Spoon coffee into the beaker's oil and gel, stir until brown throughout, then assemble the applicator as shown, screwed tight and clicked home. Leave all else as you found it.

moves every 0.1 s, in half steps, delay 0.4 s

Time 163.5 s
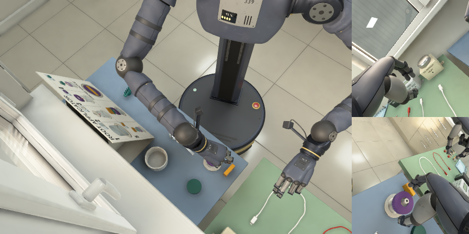C565 R520766330499600499598501481076t515501624i524592625m506592625r490540566l479539559e447711395 L570744295479584451563550559026t514474624i523433625m506433625r490460566l479461560e659705382

R499498503501452502500
hold
hold
R500502500500500500500
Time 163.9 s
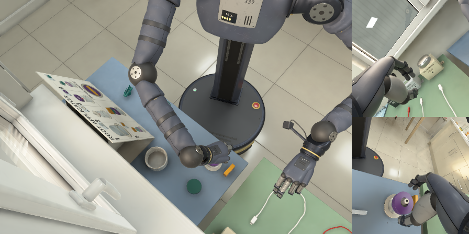C565 R520766330500600499586500551076t515501624i524592625m506592625r490540566l479539559e460704382 L571744295479585451563550559026t514474624i523433625m506433625r490460566l479461560e659706382

hold
R500500500
hold
R500510500
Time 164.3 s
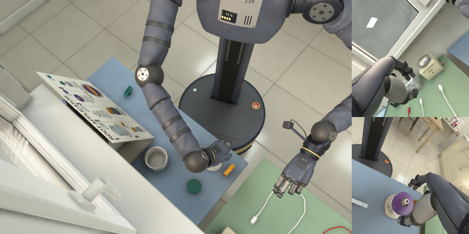C565 R520766331500600500578500563076t515501624i524592625m506592625r490540566l479539559e466702378 L570744295479585451563550559026t514474624i523433625m506433625r490460566l479461560e659705382

R502524499
R503528501
R503522501t500502500i500498500m500498500
R500514500t500506500i500495500m500495500
